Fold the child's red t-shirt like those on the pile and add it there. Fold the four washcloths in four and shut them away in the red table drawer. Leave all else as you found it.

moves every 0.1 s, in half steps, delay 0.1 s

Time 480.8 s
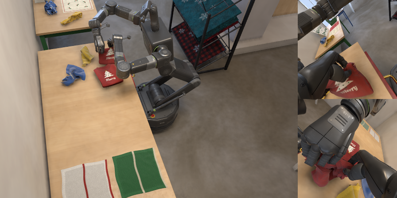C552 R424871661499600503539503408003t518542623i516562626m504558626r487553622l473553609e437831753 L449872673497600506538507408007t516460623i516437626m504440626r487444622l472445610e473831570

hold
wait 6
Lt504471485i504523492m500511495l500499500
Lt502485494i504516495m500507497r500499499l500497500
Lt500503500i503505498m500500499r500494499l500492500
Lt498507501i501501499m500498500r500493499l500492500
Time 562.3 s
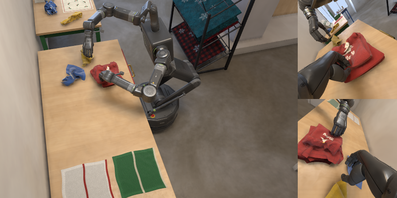C552 R405868647500600500495500400034t515522624i521571625m504571625r488571622l472573609e432829743 L439887595495599511538512408000t517454620i522440625m504442624r488443622l472441610e518848534

L501498502i499521492m500508497r500502500
Ll501501500
Lt503475485i498522491m501509496r500502500l501502500
Lt502474485m501509496r500502500
Lt502474485
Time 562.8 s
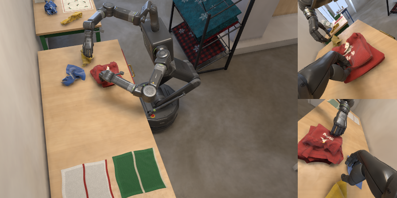C552 R405868647500600500495500400034t515522624i521571625m504571625r488571622l472573609e432829743 L439887595496599511538512408000t518454621i524441625m504443624r488445622l473444610e517848534

hold
Lm500509496
Ll500501500
L503498501
L504496500t501473485r500501500
L508494498500498500500
L510492497500496500500
L511490498i494523490m501509496
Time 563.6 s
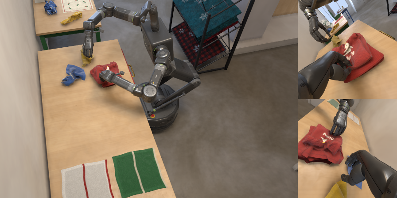C552 R405868647500600500495500400034t515522624i521571625m504571625r488571622l472573609e432829743 L440886594496599511539512409000t519453621i525440626m504443624r488447622l473446610e518848534

L509490499498496501500r500501499l500501500
L508492498t501473484m501509496
L506494499i491521491r500501500
Lm500507497
L503496501r500501500l500501500
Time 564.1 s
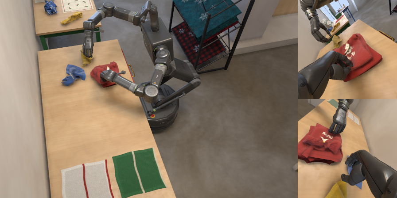C552 R405868647500600500495500400034t515522624i521571625m504571625r488571622l472573609e432829743 L442885594495599510541511409000t518450620i529443625m504447623r488448622l473447610e520847533

hold
Lm501507497
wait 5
L503498501500498500500
L507496500
L512496500
L515496498500498500500
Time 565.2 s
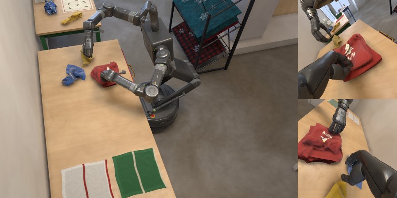C552 R405868647500600500495500400034t515522624i521571625m504571625r488571622l472573609e432829743 L442884594495599510542511410000t518449620i529444625m505446624r488449621l473447610e521847533

L517496497
L517496497500498500500
L515494498500498500500
L516494500499496498500
L516494500
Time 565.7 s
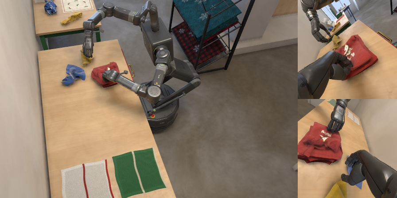C552 R405868647500600500495500400034t515522624i521571625m504571625r488571622l472573609e432829743 L446884593495599510544511411000t518449620i529444625m505446624r488449621l473447610e525846531

L515496498
L515496498500498500500
L515496498
L513496499498498501500
L510496501
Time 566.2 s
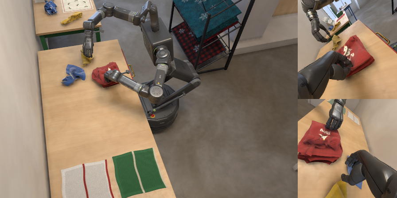C552 R405868647500600500495500400034t515522624i521571625m504571625r488571622l472573609e432829743 L449883592495599510545511411000t518449620i529444625m505446624r488449621l473447610e528845531

L507496500500498500500
hold
hold
hold
R496502498500498496500 L501500502
R491508489501498490500
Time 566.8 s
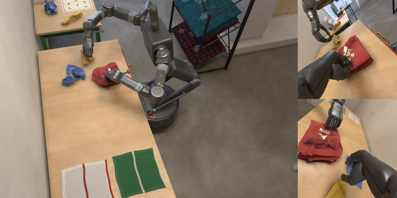C552 R405868647501600500495500400034t515522624i521571625m504571625r488571622l472573609e432829742 L450883592495599510546511412000t518449620i529444625m505446624r488449621l473447610e530845530

R482514481501496481500 L501502502
R478516474501496474500 L501502502
R474518471500496472500 L501502502
R476518470500496472500e488516428 L502502503
R476520470500494472500e491516422 L502502503
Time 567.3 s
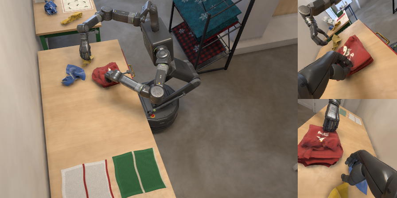C552 R400872641519598501499501400034t515522624i521571625m504571625r488571622l472573609e429833729 L450884592495599510546511412000t518449620i529444625m505446624r488449621l473447610e530845530

R476518470500494472500
R476522470500494472500 L501502502
R474518471498496473500 L499500503
R480516477499498478500 L501500502
R486512485500498484500 L502500503
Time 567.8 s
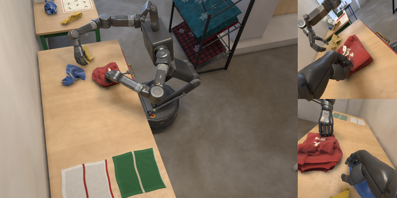C552 R395877633542591502504500400034t515522624i521571625m504571625r488571622l472573609e429838705 L450885592495599510546511412000t518449620i529444625m505446624r488449621l473447610e529846531

R494504494
R500500500501500497500
hold
R502498503
hold
